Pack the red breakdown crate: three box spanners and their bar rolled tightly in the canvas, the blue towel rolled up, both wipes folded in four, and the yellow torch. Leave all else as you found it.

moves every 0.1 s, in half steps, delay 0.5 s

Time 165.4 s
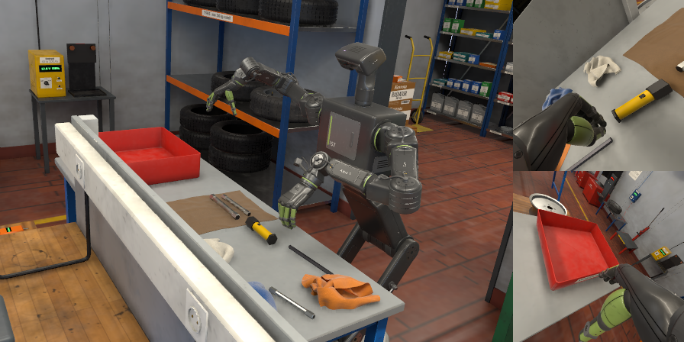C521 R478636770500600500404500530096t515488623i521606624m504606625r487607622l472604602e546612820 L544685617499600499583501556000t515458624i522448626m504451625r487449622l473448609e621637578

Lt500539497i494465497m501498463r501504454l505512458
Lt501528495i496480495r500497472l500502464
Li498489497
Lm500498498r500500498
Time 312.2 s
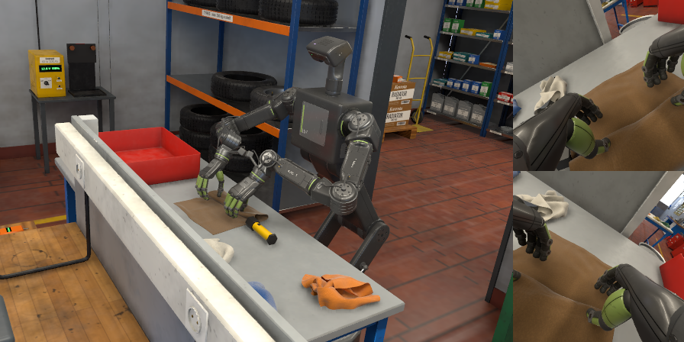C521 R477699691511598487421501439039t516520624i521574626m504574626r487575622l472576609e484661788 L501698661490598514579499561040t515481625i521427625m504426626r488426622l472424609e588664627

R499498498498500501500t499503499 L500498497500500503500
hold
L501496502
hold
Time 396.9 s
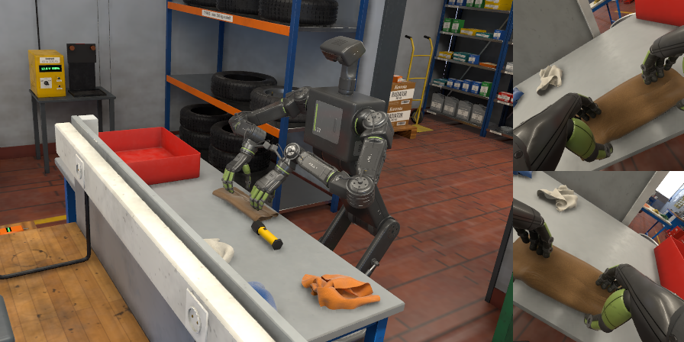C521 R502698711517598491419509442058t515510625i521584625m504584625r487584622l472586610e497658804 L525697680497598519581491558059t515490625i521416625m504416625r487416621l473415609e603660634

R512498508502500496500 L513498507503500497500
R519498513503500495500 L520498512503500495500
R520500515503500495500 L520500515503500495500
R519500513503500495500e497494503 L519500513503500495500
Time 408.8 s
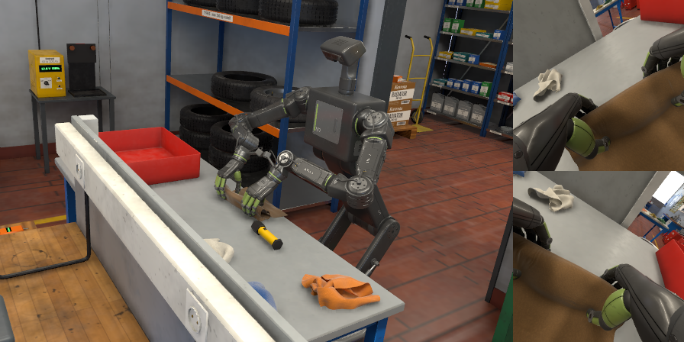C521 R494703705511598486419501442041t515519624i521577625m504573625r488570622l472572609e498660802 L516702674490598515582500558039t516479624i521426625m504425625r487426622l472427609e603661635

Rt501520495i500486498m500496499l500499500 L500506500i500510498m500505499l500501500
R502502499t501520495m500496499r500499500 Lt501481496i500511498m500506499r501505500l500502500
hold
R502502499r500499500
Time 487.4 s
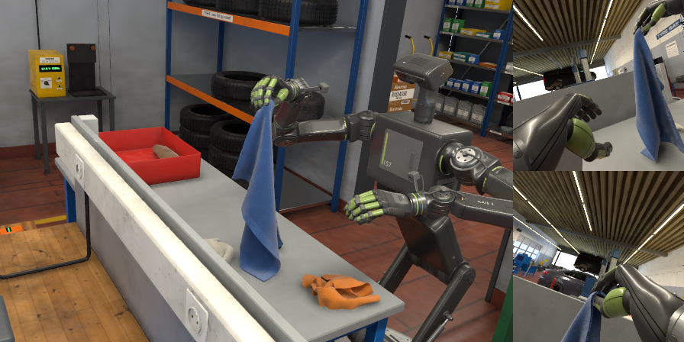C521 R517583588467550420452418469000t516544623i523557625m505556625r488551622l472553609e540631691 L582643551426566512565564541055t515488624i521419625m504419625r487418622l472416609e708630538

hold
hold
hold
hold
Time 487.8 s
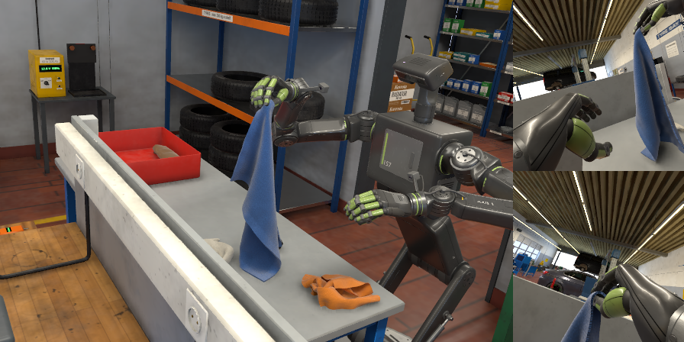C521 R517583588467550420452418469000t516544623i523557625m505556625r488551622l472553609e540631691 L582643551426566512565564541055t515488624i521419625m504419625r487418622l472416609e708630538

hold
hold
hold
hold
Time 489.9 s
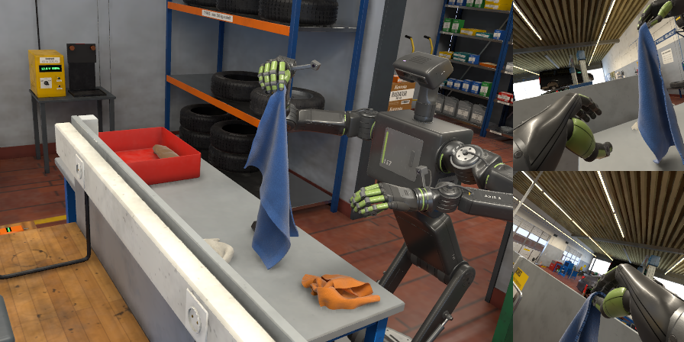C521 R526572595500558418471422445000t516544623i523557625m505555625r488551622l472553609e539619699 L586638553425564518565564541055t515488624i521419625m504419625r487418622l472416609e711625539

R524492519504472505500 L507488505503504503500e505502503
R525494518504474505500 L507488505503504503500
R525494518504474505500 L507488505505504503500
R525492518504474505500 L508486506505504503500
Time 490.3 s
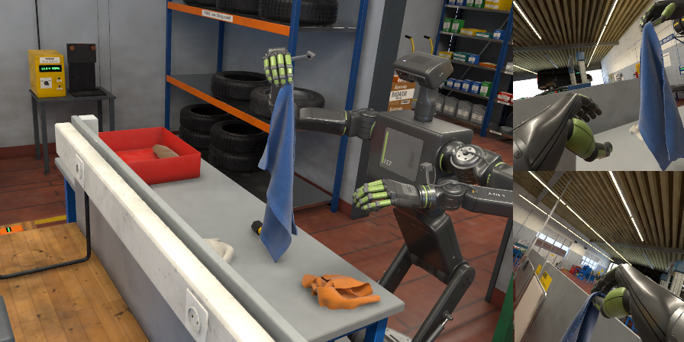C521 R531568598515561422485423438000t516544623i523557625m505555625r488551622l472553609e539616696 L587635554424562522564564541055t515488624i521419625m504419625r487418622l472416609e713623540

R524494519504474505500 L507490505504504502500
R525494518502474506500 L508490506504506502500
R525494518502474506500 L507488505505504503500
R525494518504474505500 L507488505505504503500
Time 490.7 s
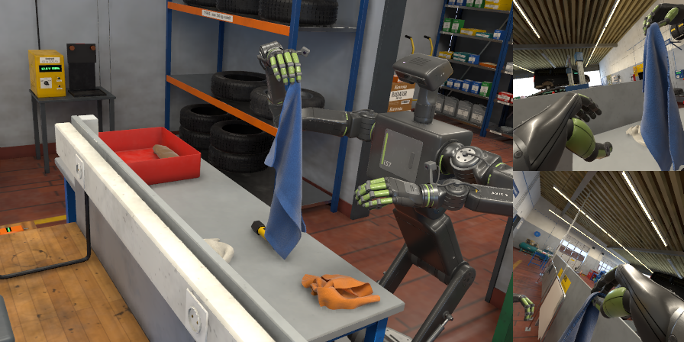C521 R537567601528564428501425434000t516544623i523557625m505555625r488551622l472553609e540615692 L588633554424560526565564541055t515488624i521419625m504419625r487418622l472416609e715622541

R525492518504474505500 L508488506504504505500
R524494517503474503500 L507490505503504503500
R514496511501484502500 L505492503
hold
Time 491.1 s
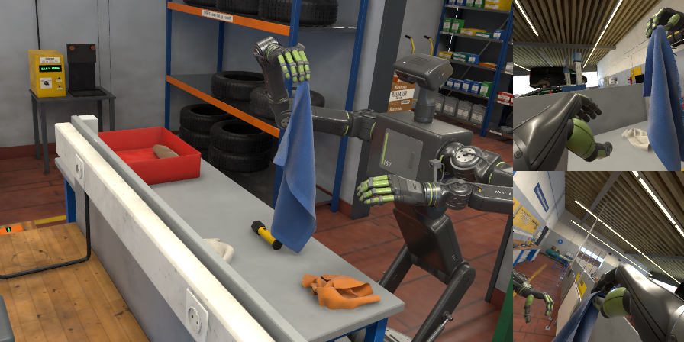C521 R542566605539567436518427434000t516544623i523557625m505555625r488551622l472553609e541613688 L590631555424557531565564541055t515488624i521419625m504419625r487418622l472416609e717621542

hold
hold
hold
L501498504
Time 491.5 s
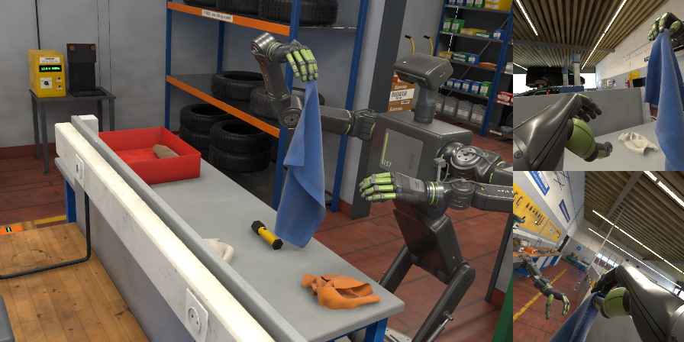C521 R548566608548569446532429437000t516544623i523557625m505555625r488551622l472553609e542609683 L591628556424554535564564541055t515488624i521419625m504419625r487418622l472416609e718620542

R498500504
hold
hold
hold
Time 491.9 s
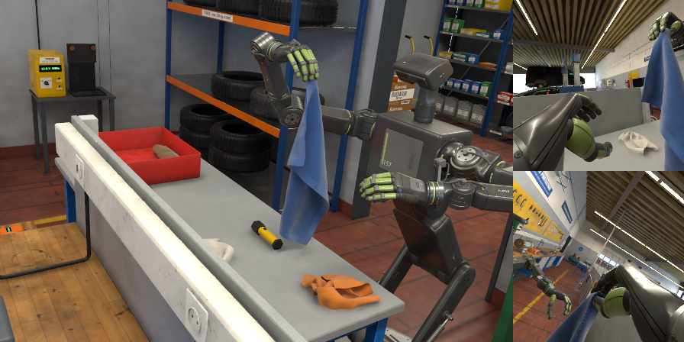C521 R548565608548569446533429438000t516544623i523557625m505555625r488551622l472553609e542608683 L591628556424554535565564541055t515488624i521419625m504419625r487418622l472416609e718619543

B500499500
B500494500
B500485500
R498498510500500500500 L499496508500500500500 B500475500
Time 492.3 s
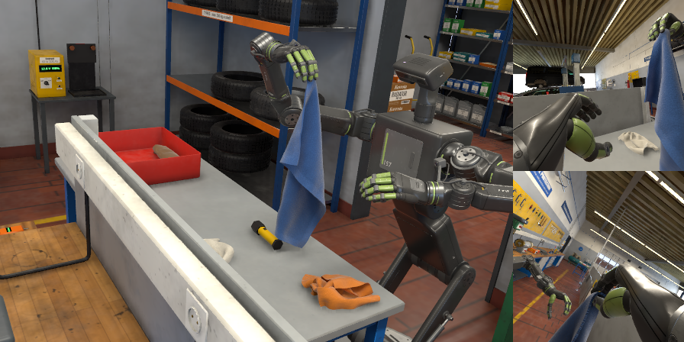C521 R547566608548569446532429438000t516544623i523557625m505555625r488551622l472553609e542609683 L591628556424554535565564541055t515488624i521419625m504419625r487418622l472416609e718619543

B500465500
B500458500
B500450500
B500445501
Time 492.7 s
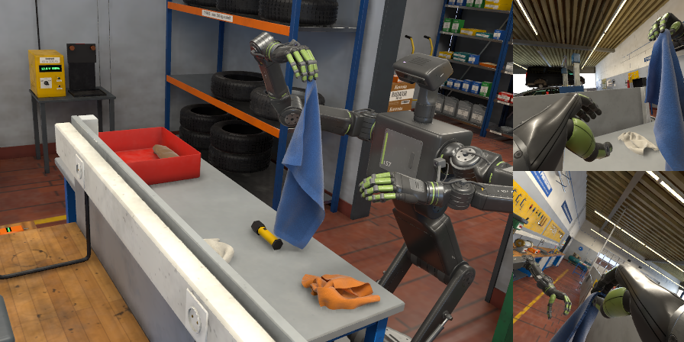C521 R547566609548570446533429437000t516544623i523557625m505555625r488551622l472553609e542609684 L591629557423554535564564541055t515488624i521419625m504419625r487418622l472416609e718619543

B500441501
B499437500
B499435500
B500434501
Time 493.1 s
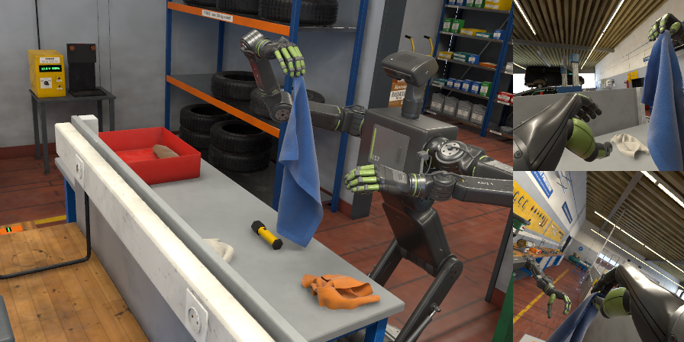C521 R538566624548569446532429437000t516544623i523557625m505555625r488551622l472553609e534609696 L582628571424554535564564541055t515488624i521419625m504419625r487418622l472416609e710620555

B500435501
B500438500
B500442500
B500447500
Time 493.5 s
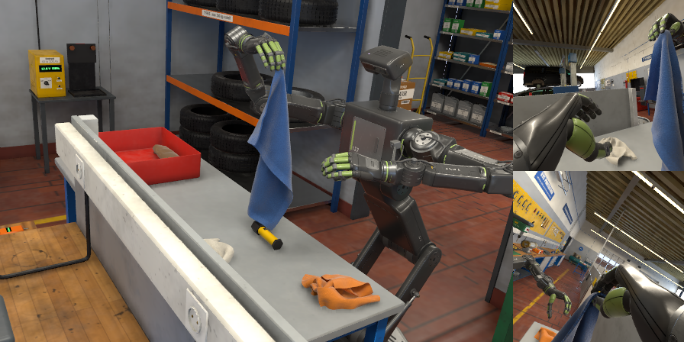C521 R524566645548570446533429437000t516544623i523557625m505555625r488551622l472553609e521608717 L568628593424554535564564541055t515488624i521419625m504419625r487418622l472416609e697620577

B500451500
B500459500
B500468501
B499477501
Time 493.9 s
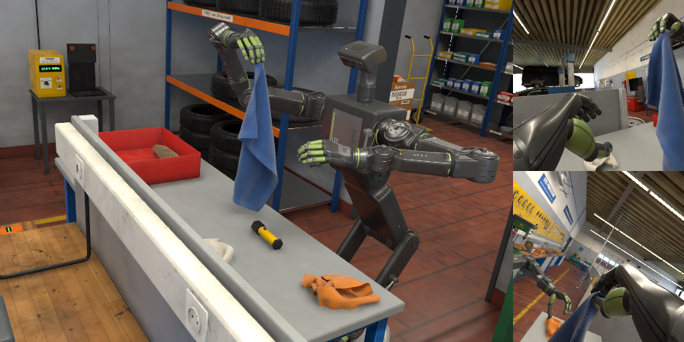C521 R508566670548569446533429438000t516544623i523557625m505555625r488551622l472553609e505608741 L552628618424555534564564541055t515488624i521419625m504419625r487418622l472416609e681619602

B499486500
hold
hold
hold
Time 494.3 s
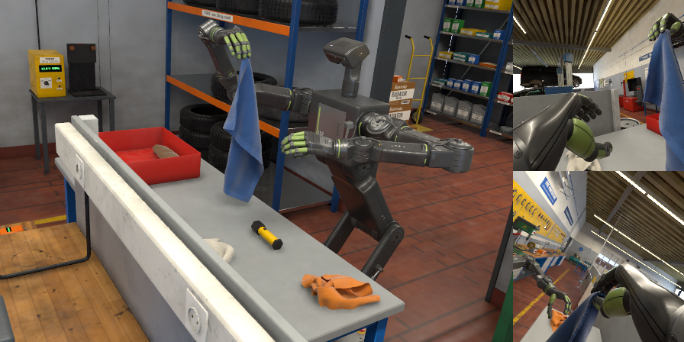C521 R497566687548569446533429438000t516544623i523557625m505555625r488551622l472553609e494608759 L541628635424555534564564541055t515488624i521419625m504419625r487418622l472416609e670619620

hold
hold
hold
hold
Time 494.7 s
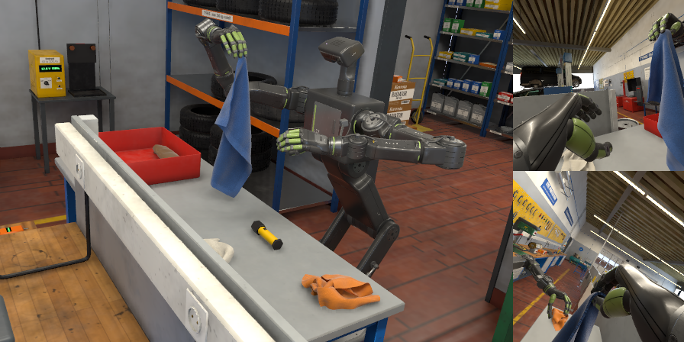C521 R495566691548569446533429438000t516544623i523557625m505555625r488551622l472553609e490608765 L539628639423554534564564541055t515488624i521419625m504419625r487418622l472416609e667619626

hold
hold
hold
L501498504
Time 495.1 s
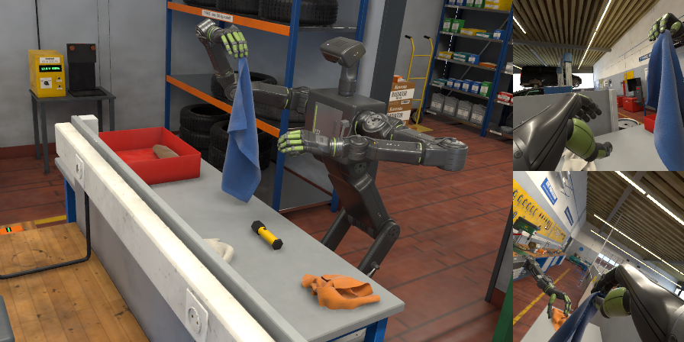C521 R495566690548570447533429437000t516544623i523557625m505555625r488551622l472553609e490608765 L539628638423554534564564542055t515488624i521419625m504419625r487418622l472416609e667619625

R499498506
hold
hold
hold
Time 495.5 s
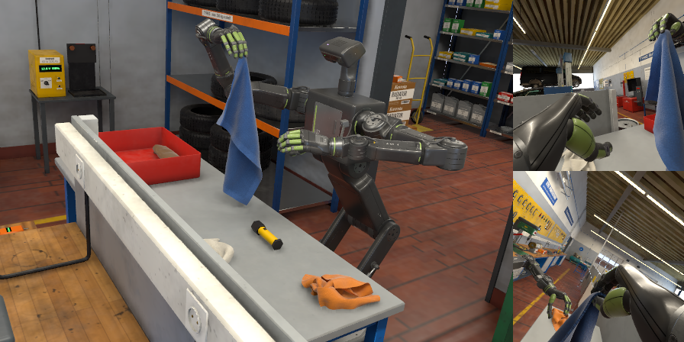C521 R496566690548570447533429437000t516544623i523557625m505555625r488551622l472553609e490608765 L539628638423554534564564542055t515488624i521419625m504419625r487418622l472416609e667619626

R501506504 L490500503504502499500
R501514504 L477504503509504498500
R499518506 L468506502510504497500
R499518506 L466504502510506497500e461542483
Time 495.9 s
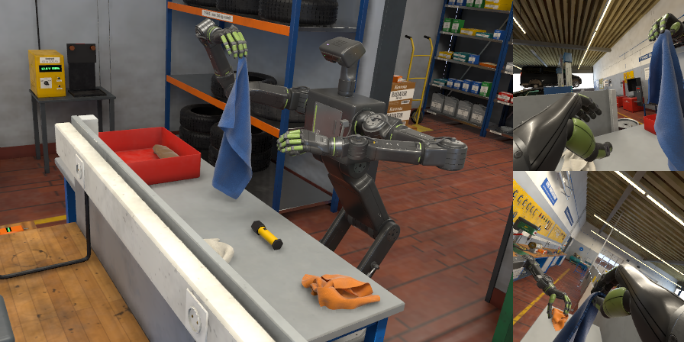C521 R495566690548569447533429437000t516544623i523557625m505555625r488551622l472553609e490608765 L539628639423554534564564542055t515488624i521419625m504419625r487418622l472416609e666619625

R501518504 L468504505510506497500e463542483
R501518504 L468506505512506498500
R501518504 L467502504512506498500
R501518504 L467504504510504497500
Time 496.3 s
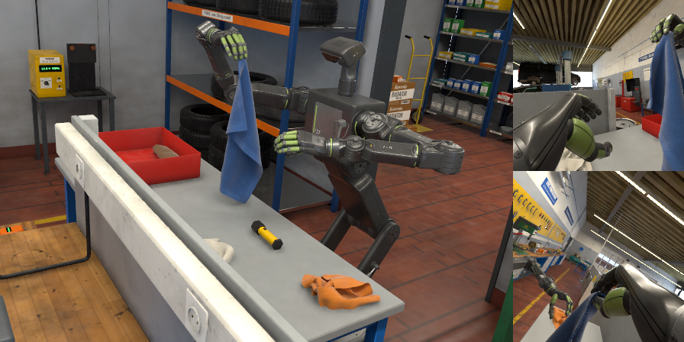C521 R495568690548570447533429437000t516544623i523557625m505555625r488551622l472553609e490610765 L536629639424553538566562543055t515488624i521419625m504419625r487418622l472416609e664622624

R499518506 L468504505510504497500
R499520506 L468506505510506497500
R501520504 L467504504512506498500
R501520504 L467504504512504498500
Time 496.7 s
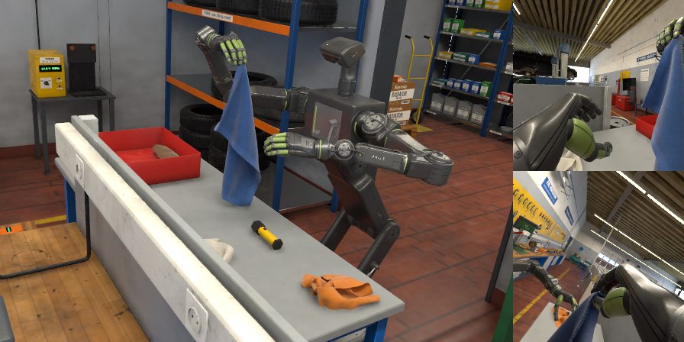C521 R495573691548570447533429437000t516544623i523557625m505555625r488551622l472553609e489614766 L528630639427551546569557545055t515488624i521419625m504419625r487418622l472416609e655630620

R501518504 L467506504510504497500
R501518504 L468504502510506497500
R501518504 L468504502512506498500
R501520504 L470504504512504498500
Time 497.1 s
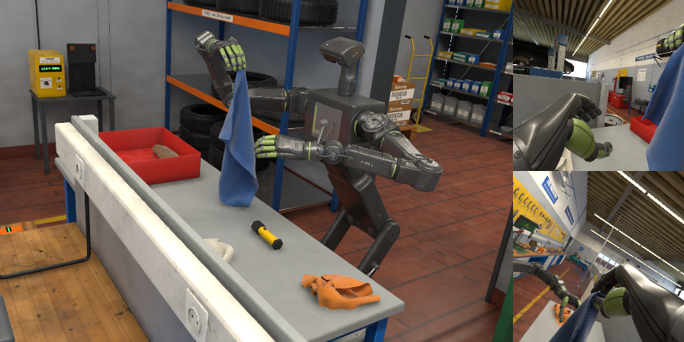C521 R495577691548570447533429437000t516544623i523557625m505555625r488551622l472553609e488619768 L521632640431549554572551547055t515488624i521419625m504419625r487418622l472416609e647635618

R501512504 L478504505509502498500
R501504504
L500498503500500500500
hold
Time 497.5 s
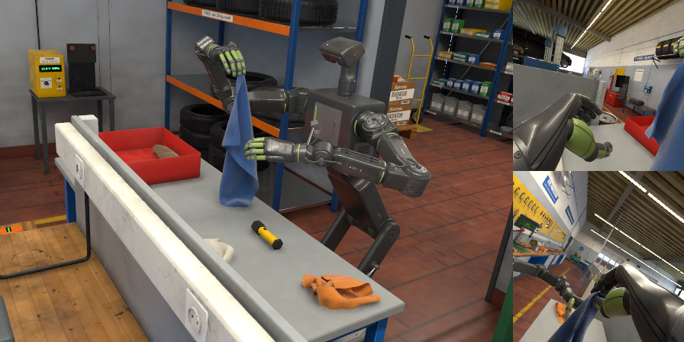C521 R495581691548570447533429437000t516544623i523557625m505555625r488551622l472553609e488623769 L515633640434546560575546548055t515488624i521419625m504419625r487418622l472416609e638639617

hold
hold
hold
L501498502
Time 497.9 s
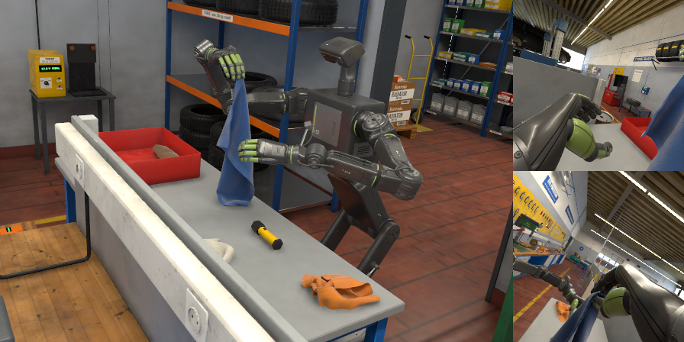C521 R495585691548570447533429437000t516544623i523557625m505555625r488551622l472553609e488625770 L510634640436542564576542549055t515488624i521419625m504419625r487418622l472416609e633642617

hold
hold
hold
hold
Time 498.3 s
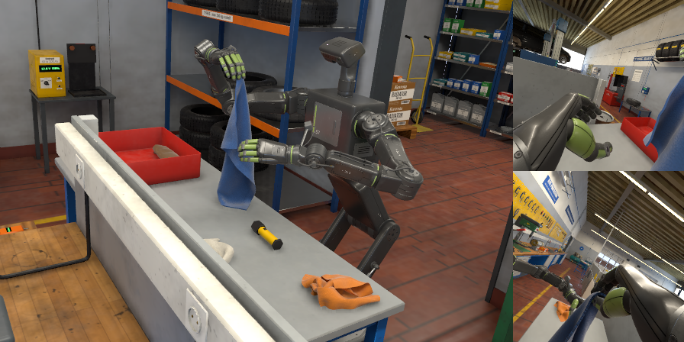C521 R495585691548570447533429437000t516544623i523557625m505555625r488551622l472553609e488625770 L510634640436542564576542549055t515488624i521419625m504419625r487418622l472416609e633642617

hold
hold
hold
hold
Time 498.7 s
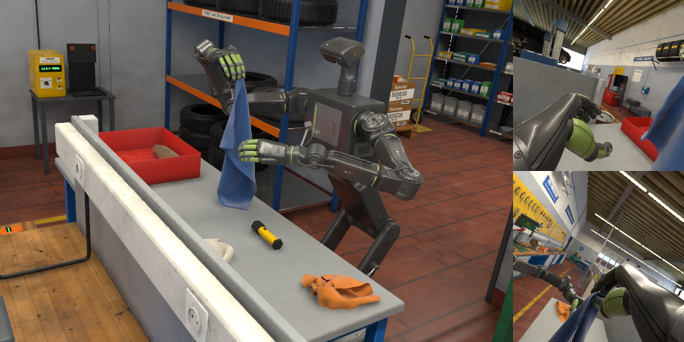C521 R495585691548570447533429437000t516544623i523557625m505555625r488551622l472553609e488625770 L510634640436542564576542549055t515488624i521419625m504419625r487418622l472416609e633642617

hold
hold
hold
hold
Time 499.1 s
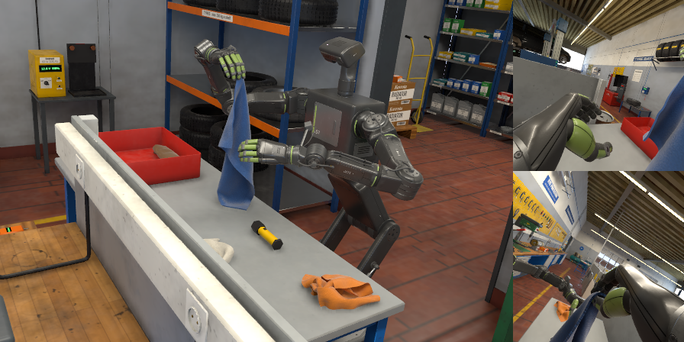C521 R495585691548570447533429437000t516544623i523557625m505555625r488551622l472553609e488625770 L510634640436542564576542549055t515488624i521419625m504419625r487418622l472416609e633642617

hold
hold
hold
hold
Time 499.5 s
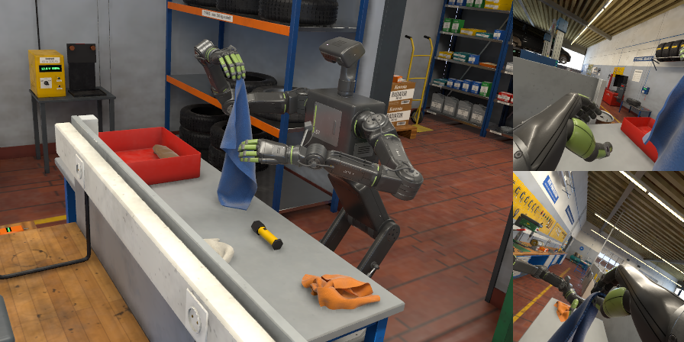C521 R495585691548570447533429437000t516544623i523557625m505555625r488551622l472553609e488625770 L510634640436542564576542549055t515488624i521419625m504419625r487418622l472416609e633642617

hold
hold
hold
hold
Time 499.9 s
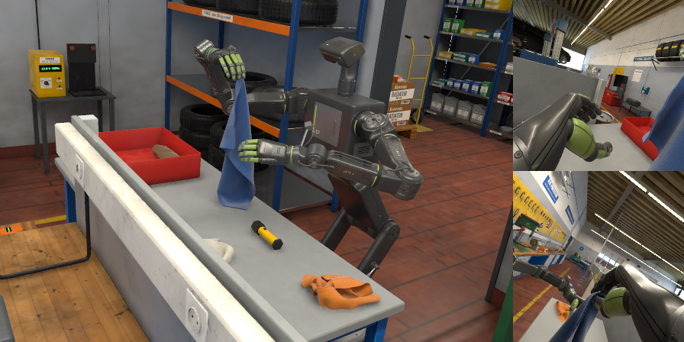C521 R495585691548570447533429437000t516544623i523557625m505555625r488551622l472553609e488625770 L510634640436542564576542549055t515488624i521419625m504419625r487418622l472416609e633642617

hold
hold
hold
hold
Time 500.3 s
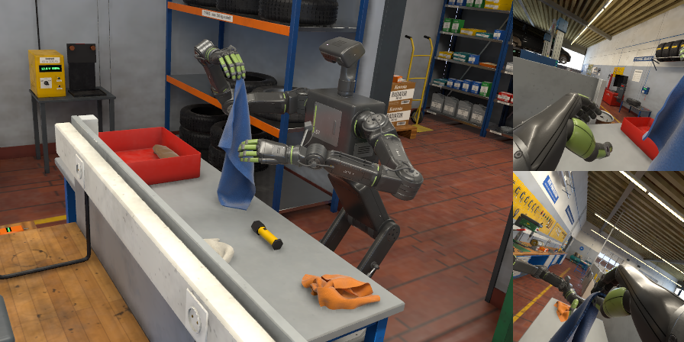C521 R495585691548570447533429437000t516544623i523557625m505555625r488551622l472553609e488625770 L510634640436542564576542549055t515488624i521419625m504419625r487418622l472416609e633642617

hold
L494500521513500497500t500499500i500501500r500501500l500502500
L488504539528500493500t500494500i500503500m500502500r500503500l500504500
L484508547532500492500t500496500m500504500
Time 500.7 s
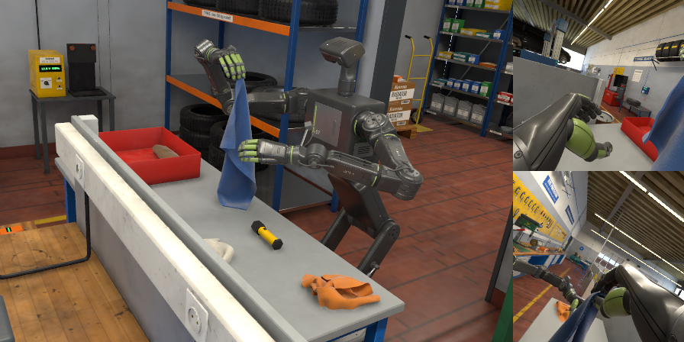C521 R495585691548570447533429437000t516544623i523557625m505555625r488551622l472553609e488625770 L510634640436542564576542549055t515488624i521419625m504419625r487418622l472416609e633642617

L484508547533498493500t500492500i500504500m500503500r500504500l500504500
L484508547535498492500t500498500i500503500m500504500
L485508545535500492500t500494499i500504500m500502500r500504500l500504500
L487506544532500492500t500499500i500503500m500504500
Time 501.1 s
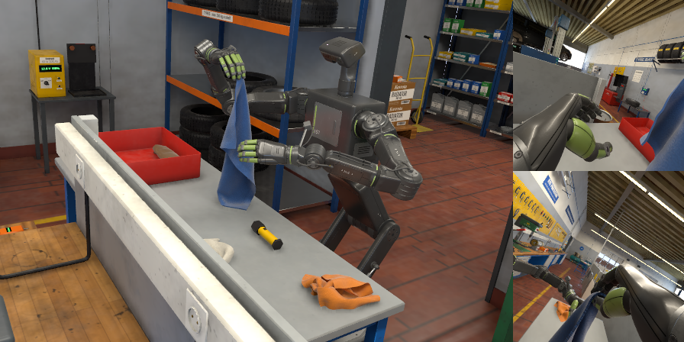C521 R495585691548570447533429437000t516544623i523557625m505555625r488551622l472553609e488625770 L509634641436540565577540551055t515488624i521419625m504419625r487418622l472416609e632642616

L486506543528500493500t500494499i500503500m500501500r500503500
L485504538522498495500t500500501m500503500
L487502534517498496500t500495500i500503500l501501500
L486502530510500497500t500502500i500501500m499500500
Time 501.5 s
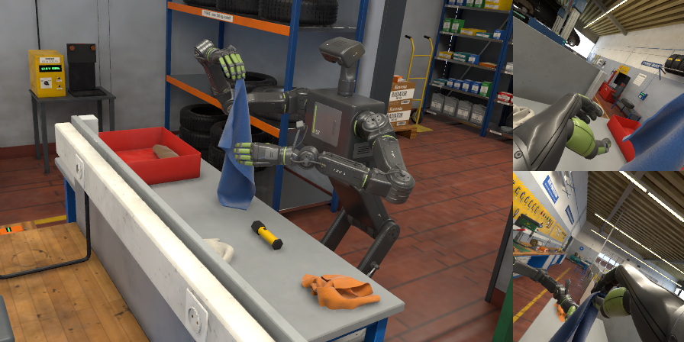C521 R495585691548570447533429437000t516544623i523557625m505555625r488551622l472553609e488625770 L505636652438524574578519559044t515481625i521423625m504423625r487423622l472421609e627646617

L484502528504500499500t500500499m500501500r500501500
L485502525t500502500m500501500l500501500
L485500525m501500500
L485500523t500496500i500503500m500501500
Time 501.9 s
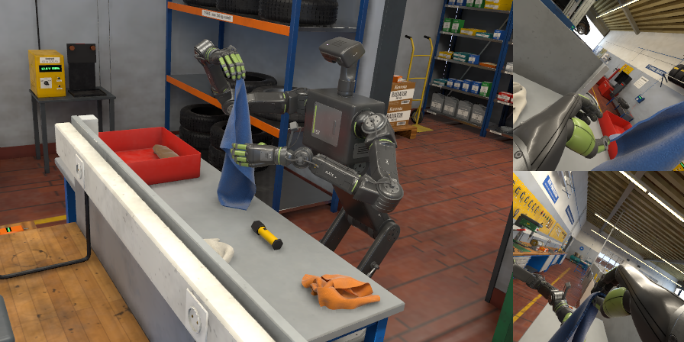C521 R495585691548570447533429437000t516544623i523557625m505555625r488551622l472553609e488625770 L502637661438512578578503562037t515478624i521427625m504426625r487426622l472424609e621656621

L485500523t500500501i500501500r500501500l500501500
L485500525t500496500i500503500m500502500
L485500525t500501500i499500500m500501500e475506510
L486502524i500499500m500501500e478504510
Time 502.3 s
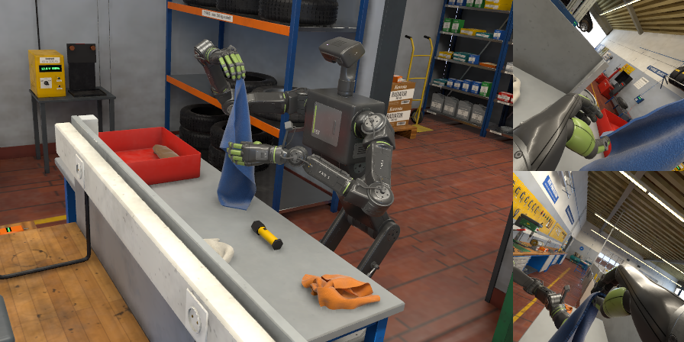C521 R495585691548570447533429437000t516544623i523557625m505555625r488551622l472553609e488625770 L498638666438510578578500562036t515478624i521427625m504427625r487427622l473425609e615662625

L486500521i500499500e477508513
L491500515e485508510
Le493502503
hold
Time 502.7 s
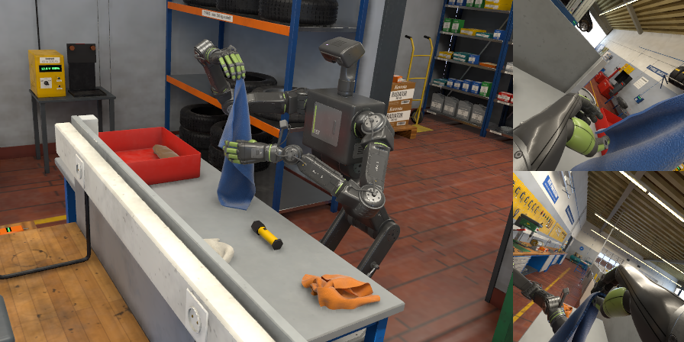C521 R495585691548570447533429437000t516544623i523557625m505555625r488551622l472553609e488625770 L494639671438510578578500562033t515476625i521430625m504428625r487428622l473426609e610666628

hold
hold
hold
L503498500
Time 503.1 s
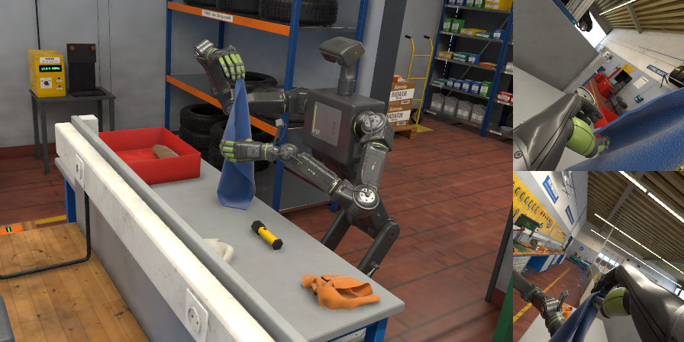C521 R495585691548570447533429437000t516544623i523557625m505555625r488551622l472553609e488625770 L491639675438510578578500562034t515477624i521429625m504429625r487428622l473426609e606667631

hold
hold
L504498502
hold
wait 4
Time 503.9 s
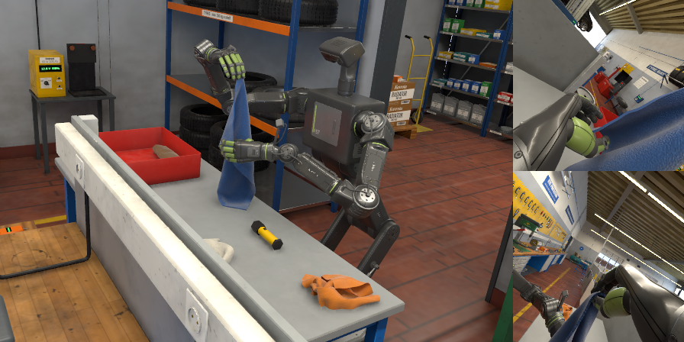C521 R495585691548570447533429437000t516544623i523557625m505555625r488551622l472553609e488625770 L491639675438510578578500562034t515477624i521429625m504429625r487428622l473426609e606667630

hold
hold
hold
Lt500498500i500502500m500502500r500503500l500503500
L501498502t500496500m500501500
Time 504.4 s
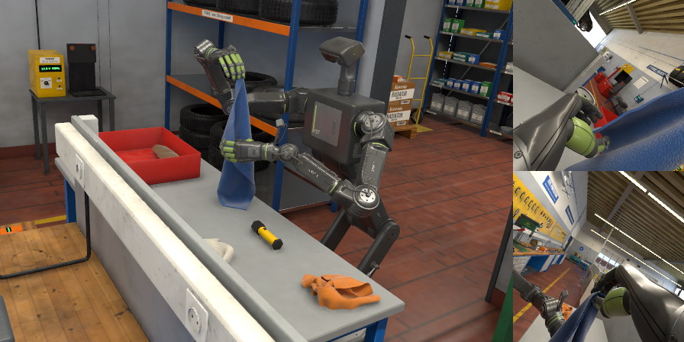C521 R495585691548570447533429437000t516544623i523557625m505555625r488551622l472553609e488625770 L492639675438510578578500562034t515477624i521429625m504429625r487428622l473426609e606667630

Lt500498500i500502500m500502500l500502500
Lt500495499i500503499
Lt500499500i500502500m500502500r500503500l500502500
Lt500496499i500502499
L501498502t501489497i500506499m500503499l500502500
Lt499500500i500500501m500501500
Lt500495499i500502500m500502499
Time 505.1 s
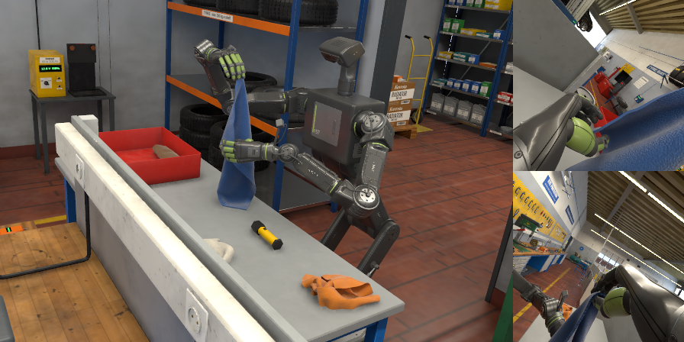C521 R495585691548570447533429437000t516544623i523557625m505555625r488551622l472553609e488625770 L491639675438510578578500562030t515475624i521430625m504430625r487430622l472428609e606667630

L503498503t499505502i500498501m500500501r500504500l500505500
Lt500502501i500502500m500503500r500502500l500503500
Lt500501500m500500501r500505500l500505500
L501498502t500501501m500502500r500499500l500500499
Lt500496500i500502500r500499500l500499500
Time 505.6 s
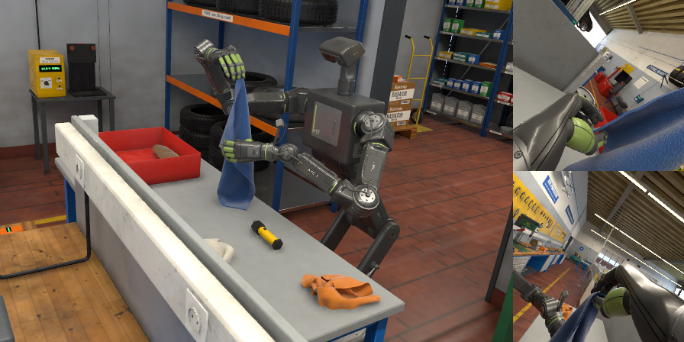C521 R495585691548570447533429437000t516544623i523557625m505555625r488551622l472553609e488625770 L491639675438510578578500562017t516466622i521436624m504433625r487433622l472430609e606667631

Lt500501501i501500500
Lt500496499i500503499m500502499r500502500l500502500
L501498504t500500501i500502500m500502500
Lt500495499i500502500m500501500
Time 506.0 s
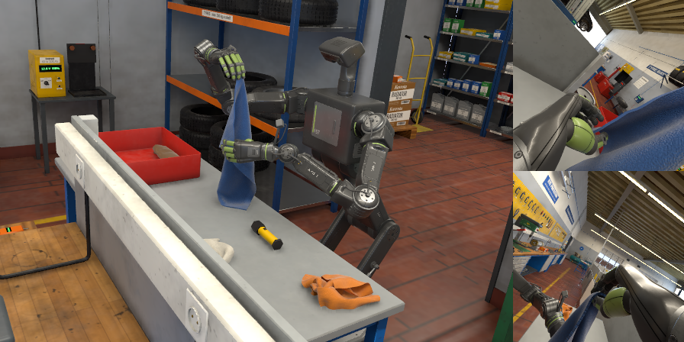C521 R495585691548570447533429437000t516544623i523557625m505555625r488551622l472553609e488625770 L491639675438510578578500562020t515470624i521436625m504434625r487437622l472435609e606667631

L501498502t501490497i500504499m500502499r500504500l500504500
Lt500498499i500501500m499500500r500505500l500505500
Lt500494498i500503499m500502499
Lt501489496i499506498m500504499
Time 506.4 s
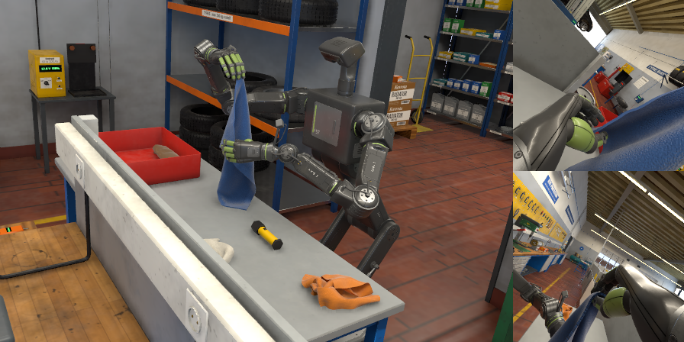C521 R495585691548570447533429437000t516544623i523557625m505555625r488551622l472553609e488625770 L491639675438510578578500562016t515468624i521438625m504436625r487436622l472435609e606667631

Lt502480492i499511496m501506498
hold
L501498504m500503499r500501500
Lt502484493i500510497m500503499l500501500
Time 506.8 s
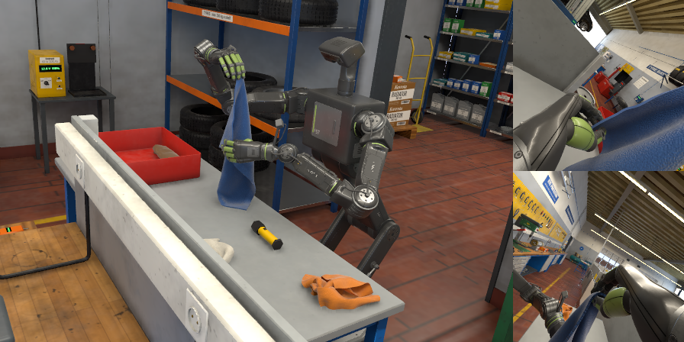C521 R495585691548570447533429437000t516544623i523557625m505555625r488551622l472553609e488625770 L491639675438510578578500562007t516461622i521441624m504438624r487440622l472439609e605668631

hold
L501498502t502484493i500511496m500503499r500501500
Lt502484493i499512496r500502500l501501500
Lm500503500l501501500
